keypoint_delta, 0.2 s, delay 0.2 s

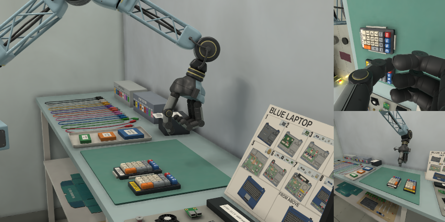R 14 414 1470, -41 90 -14, 85 43 29, 0, tips 0 0 176, 30 14 132, 0 15 132, -30 14 132. Camera 561, 0 24 97, 100 1 0

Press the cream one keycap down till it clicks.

R510495501501500499501500499t500500500i500500500m500500500r500501500
